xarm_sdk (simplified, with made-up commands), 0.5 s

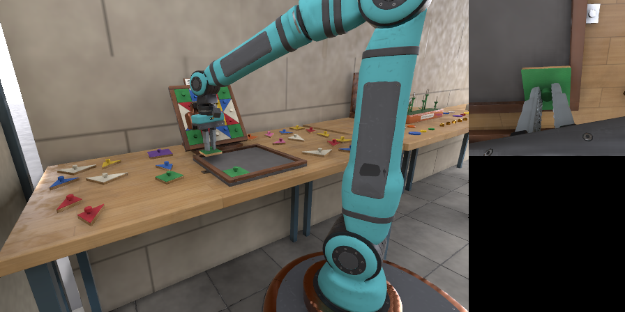R 552 127 57, 0 0 -100, -1 100 0, 15. Camera -183 603 286, 75 -60 -29, -63 -77 -4
arm.set_servo_cartesian([552.2, 126.9, 56.8, -179.9, -0.2, -179.2])
arm.set_gripper_position(116)

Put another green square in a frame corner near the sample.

arm.set_servo_cartesian([555.1, 128.7, 35.9, -179.9, -0.2, -179.3])
arm.set_gripper_position(92)
